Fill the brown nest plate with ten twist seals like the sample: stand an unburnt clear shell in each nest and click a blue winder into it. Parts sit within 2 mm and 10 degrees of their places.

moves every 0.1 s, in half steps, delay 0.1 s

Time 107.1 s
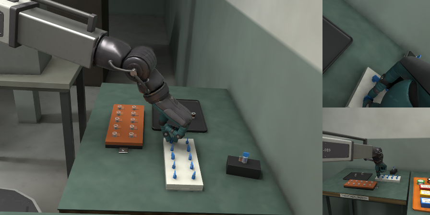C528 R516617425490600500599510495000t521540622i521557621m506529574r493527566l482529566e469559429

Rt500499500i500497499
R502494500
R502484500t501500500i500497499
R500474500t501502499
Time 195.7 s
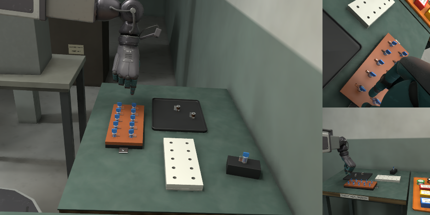C528 R484603477493593535503535407000t521534623i521562623m506529574r492526566l481529566e458544481

R499498535504502503500
R501500515
hold
hold
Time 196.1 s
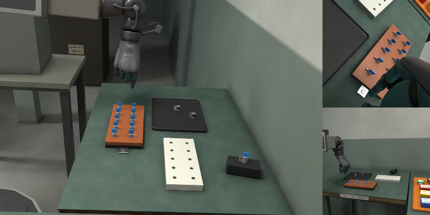C528 R483603485492593537501537407000t521534623i521562623m506529574r492526566l481529566e459543487

hold
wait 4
Rt504501499i500505501m500500501
Rt525513495i502526500m500504516r499501506l501501500
Rt541531483i504555490m499542547r497519537l499506515
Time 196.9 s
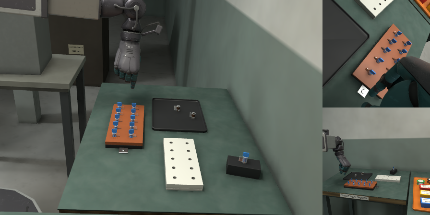C528 R484603485492592537501537407000t523535623i521564623m506529575r492526566l481529566e459544487

Rt540548468i505567474m499598539r492567552l489535536
Rt517555458i504553470m499609511r491605526l480573528
Rt496544465r493597493l478580505
Rt487527478i501510489m500533481r496558475l484559483
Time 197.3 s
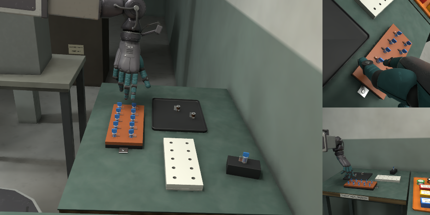C528 R484603485492592537501537407028t569587587i526634599m504626616r484604618l468576603e459544487

Rt493509493i501502498m500507494r500517486
Rt495498504i501493507m500486510r501497503l499505495
Rt494488514i502488512m500432518r503456522l502483512
Rt485482518i502478518m501396488r506409507l512443516
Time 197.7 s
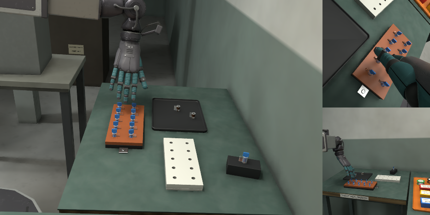C528 R484603485492592537501537407020t559601577i527636598m504635611r483635600l458616585e459544487

Rt474481515m501406460r508399470l521420491
Rt475489507i501490507m501447451r507429450l521431469
Rt484494501i500492504l515465468
Rt492494498i500493503m500497490
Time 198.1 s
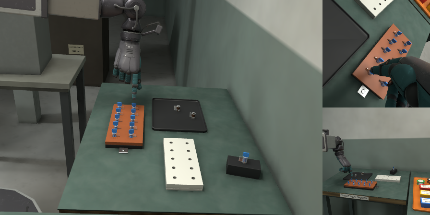C528 R483603485492592537501537407000t534588599i529617613m505530580r491528578l478533579e459544487

Rt502492498m500499497r500499497l502499496
R502504498r500500499l501499496
R502508500500500498500t500497499m500500499l501499497
R502510500
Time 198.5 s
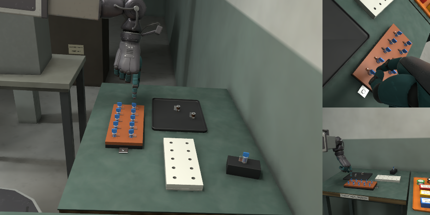C528 R484604485492592537501537407000t533580595i529611615m505529574r492526569l481529569e459544487

R502510500t500499500l501500497
R502510500
R502512500l501500498
R500512500l501500498
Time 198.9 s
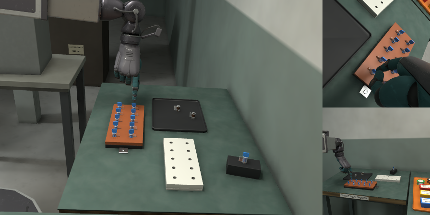C528 R484606486493592537501538407000t533578594i529611615m505529574r492526568l481529566e459546487

R500510500
R500510500l501500499
R502512500
R502516502
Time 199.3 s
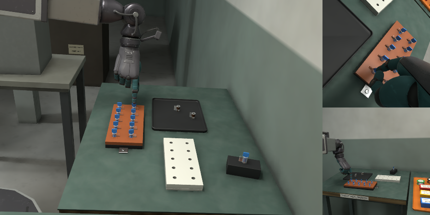C528 R484608486493593537501537407000t533578594i529610615m505529574r492526568l481529564e459547487

R501520504
R501522504
hold
R502518502i499499501
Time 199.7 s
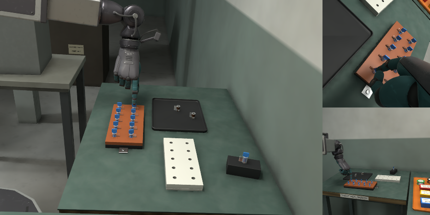C528 R484609486494594535501535406000t533578594i529611615m505529574r492526568l481528564e459549488

hold
hold
R502506500
R502496498
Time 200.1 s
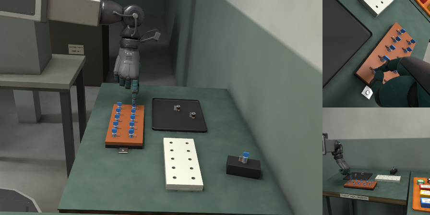C528 R484609486494594533502533406000t533578594i528610616m505529574r492526568l481528564e458549489

R503488496
R497482495i501499500
R478480496i501500500
R458484498
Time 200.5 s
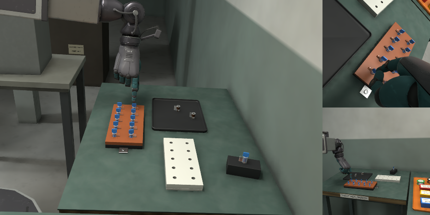C528 R483606485493593537501537407000t533578594i529609616m505529574r492526568l481528564e458547487

R447494498
R451504499
R470510498
R490512498
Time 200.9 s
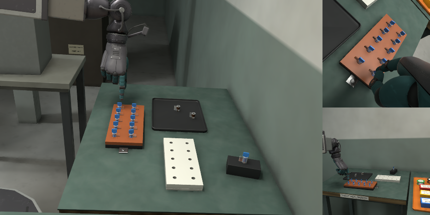C528 R473605485493593537501537407000t533578594i529610616m505529574r492526568l481528564e449545486

R502512498
R504510501
R502512502
R502514502i500501499
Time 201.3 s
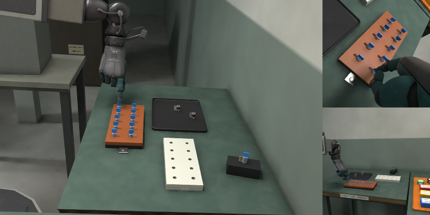C528 R472608485493592537501538407000t533578594i529610616m505529574r492526568l481528564e447547486

R502518502
R501524504
R501522504i499500500
hold
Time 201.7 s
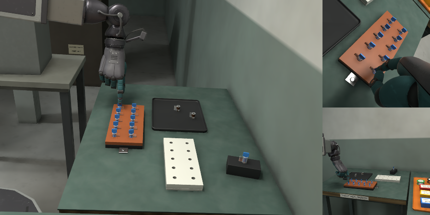C528 R472609486494594535501535406000t533578594i529611615m505529574r492526568l481528564e447549487

Ri500500501
hold
Ri500498501
R500508500i500499500
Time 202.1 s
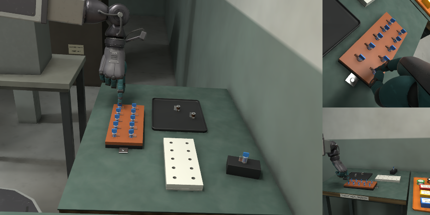C528 R472609486495594534502534406000t533578594i529612615m505529574r492526568l481528564e447549488

R500498498i500499500
R501488496i500499501
R501482494
R502480480
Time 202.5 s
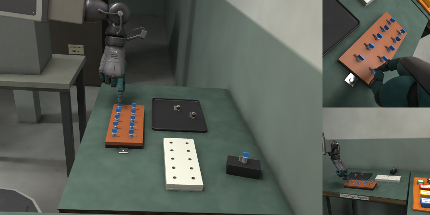C528 R472607485493593536501536407000t533578594i529611616m505529574r492526568l481528564e447548487

R501484462
R501494451i500501499
R503504456i500500499
R503512472i500501499
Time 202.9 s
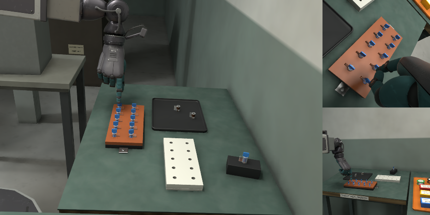C528 R472605477493592538501538407000t533578594i529610616m505529574r492526568l481528564e447545481

R502514490i500499500
R502512498i500500501
R502510500
R502510502
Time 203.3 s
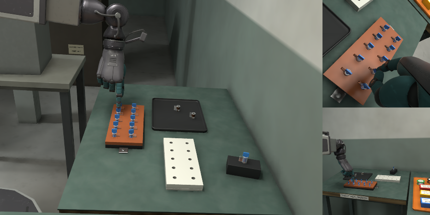C528 R472607475493592538501538407000t533578594i529610616m505529574r492526568l481528564e447547478

R500514502i500501499
R501518504i500500499
R501524504i500499500
R501524504i500500499
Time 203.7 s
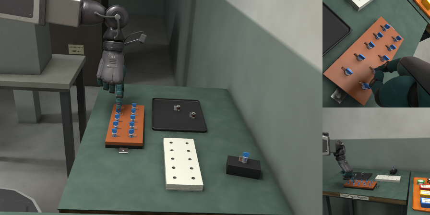C528 R472609476494593536501536407000t533578594i529612615m505529574r492526568l481528564e447548479

Ri500498500
Ri500496501
Ri500498501
Ri499496502
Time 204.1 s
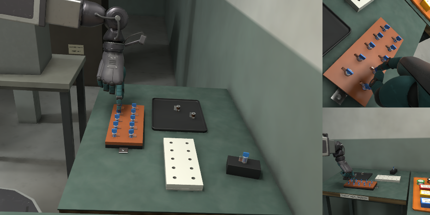C528 R472610475494594534501534406000t533578594i530613613m505529574r492526568l481528564e447549480

R500506502i499496502
R500496500
R502488498i499495502
R503482496i499495502
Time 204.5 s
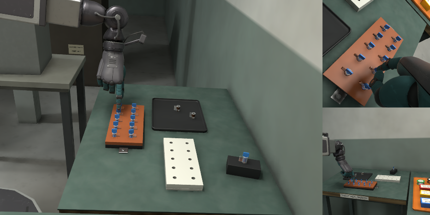C528 R472609475494593535501535406000t533578594i529611615m505529574r492526568l481528564e447548479

R517480497i499497502
R539482499i500500501
R553492502i500502500
R555504501i501503499
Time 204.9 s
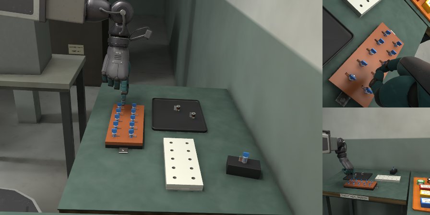C528 R477605475493593537501537407000t533578594i528608617m505529574r492526568l481528564e451545478

R541510500
R518512500
R504512501
R500510502
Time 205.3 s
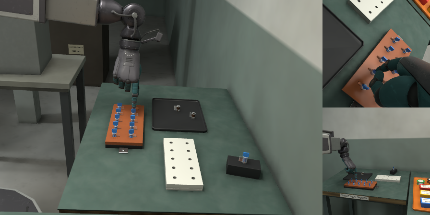C528 R484607475493592537501538407000t533578594i529610616m505529574r492526568l481528564e459546478

R500510502
R500512502
R502516502
R501522504
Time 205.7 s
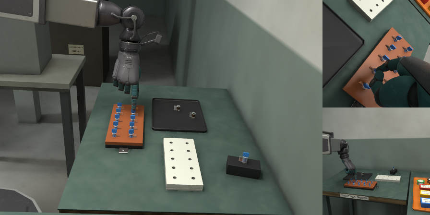C528 R484608476493593537501537407000t533578594i529610616m505529574r492526568l481528564e459548479

R501524504i499500500
hold
hold
R500508500i499499501
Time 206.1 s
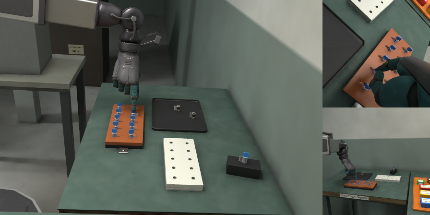C528 R484609476494594534502534406000t533578594i529611615m505529574r492526568l481528564e459549480

R500496498
R501488496i500498501
R501482494i500499500
R502480478
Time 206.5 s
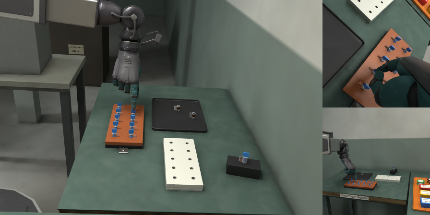C528 R484608475493593536501536407000t533578594i528610616m505529574r492526568l481528564e458548479

R503484462
R503494452
R503504456
R501512472
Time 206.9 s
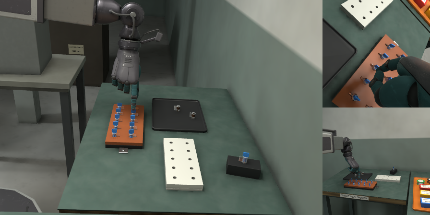C528 R484605468493592538501538407000t533578594i529610616m505529574r492526568l481528564e459545473

R502514490
R502512498
R502510500
R500510502
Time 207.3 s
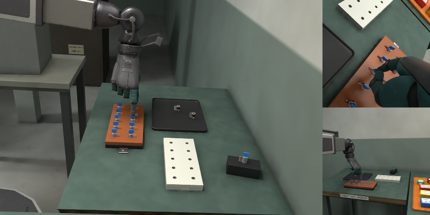C528 R484607465493592538501538407000t533578594i529610616m505529574r492526568l481528564e459547470

R499514504
R501518504
R501524504
Ri501500500
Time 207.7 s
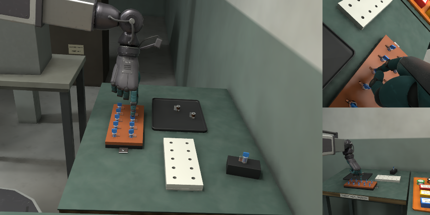C528 R484609466494593536501536407000t533578594i528610616m505529574r492526568l481528564e459548471

R501520504
Ri501501500
R502518502
hold
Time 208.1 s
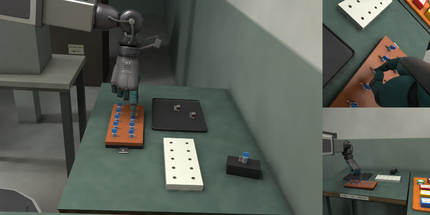C528 R484609466494594533501534406000t533578594i529610615m505529574r492526568l481528564e458549472

R502510500i501499501
R500500498
R500492498
R500484498
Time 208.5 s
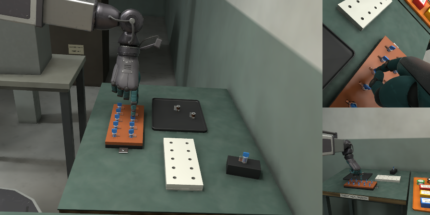C528 R484609465494594535501535406000t533578594i529610616m505529574r492526568l481528564e459549472

R486480497i500501500
R464482497i499500500
R449492498
R447502498
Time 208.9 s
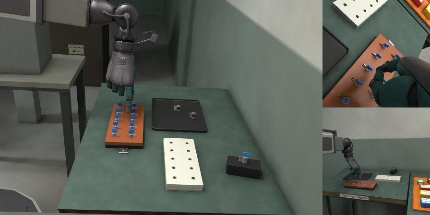C528 R479605465493593537501537407000t533578594i529610616m505529574r492526568l481528564e455545470

R462508499
R484512499
R500512500
R504512501
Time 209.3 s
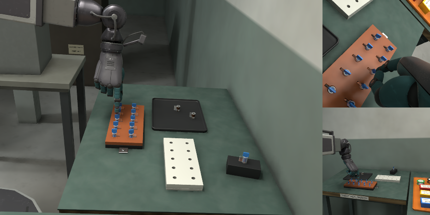C528 R472607465493592537501538407000t533578594i529610616m505529574r492526568l481528564e447546469

R502510502
R502512502i500501499
R502518502
R501524504
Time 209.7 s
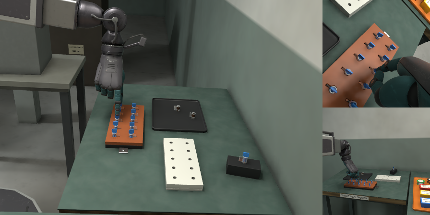C528 R473608465493593537501537407000t533578594i529610616m505529574r492526568l481528564e447548470

R501524504
Ri500499501
hold
hold
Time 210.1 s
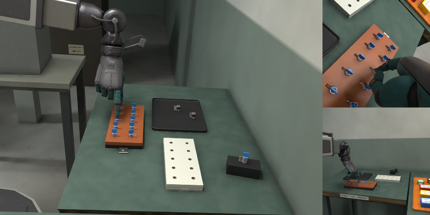C528 R473609465494594534501534406000t533578594i528611615m505529574r492526568l481528564e447549472

R500506500i501499501
R500496498
R501490496
R502484492i501498500
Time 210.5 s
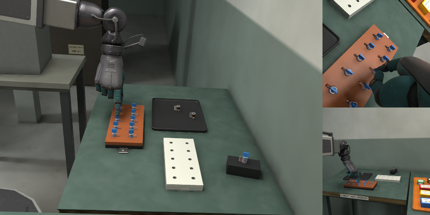C528 R473608465494593535501535406000t533578594i529611616m505529574r492526568l481528564e447548471

R500480478i500498500
R501482462i500500499
R503494452
R503506454
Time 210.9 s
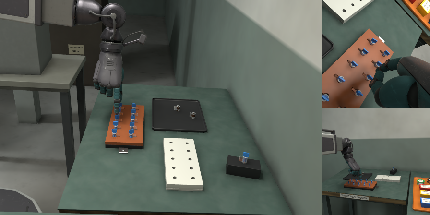C528 R472605460493593537501537407000t533578594i529609616m505529574r492526568l481528564e447545466

R503512472
R502514490
R500512498
R500510500
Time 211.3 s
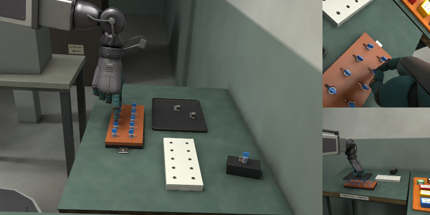C528 R473607455493592538501538407000t533578594i529610615m505529574r492526568l481528564e447546461

R502510502
R501514504i499499501
R501518504
R501522504
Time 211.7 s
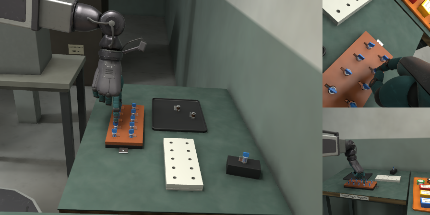C528 R473609455493593537501537407000t533578594i529610615m505529574r492526568l481528564e447548462

R501524504
Ri500501500
hold
hold
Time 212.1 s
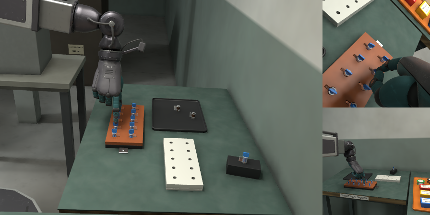C528 R473609455494594534502534406000t533578594i529610616m505529574r492526568l481528564e447549463

R502508502
R500498498
R501488496
R505482497
